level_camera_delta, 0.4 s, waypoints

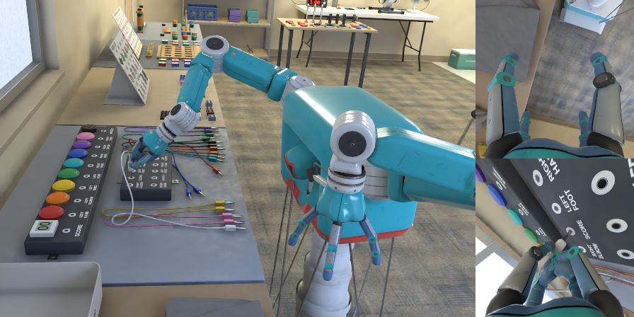R -280 633 1335, -71 70 -6, 24 16 -96, 7, tips 0 -8 126, -12 0 96, 0 13 122, 17 0 76. L 199 481 705, 0 100 0, 31 0 95, 126, tips 0 73 123, 73 0 123, 0 -73 123, -73 0 123. Base. Camera 1506, 3 41 91, 100 -6 0

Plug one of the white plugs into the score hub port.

R501506500500500500493t500524484i494500488m500477485r500500504 L500500500 B500500500
